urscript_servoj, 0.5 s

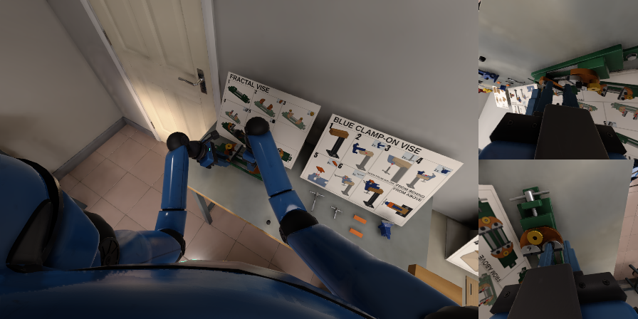R joints -31 30 75 0 -105 139, 533 59 996, 0 0 -100, -95 31 0, 22. L joints 13 6 102 41 -94 111, 523 172 1004, 30 -60 -74, 90 45 1, 23. Torso joints 804. Base. Camera 99 16 1716, 52 12 -84, 22 -97 0
servoj([-0.5435, 0.5244, 1.3126, 0.0042, -1.8391, 2.4324]) # right
rq_move(194) # right
servoj([0.2341, 0.0967, 1.7798, 0.7112, -1.6456, 1.9367]) # left
rq_move(194) # left
set_torso([0.804])
set_base([0.000, 0.000, 0.0000])

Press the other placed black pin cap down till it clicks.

servoj([-0.5431, 0.5220, 1.2939, 0.0048, -1.8185, 2.4321]) # right
servoj([0.2338, 0.0988, 1.7759, 0.7109, -1.6449, 1.9361]) # left
set_base([0.000, 0.000, -0.0002])
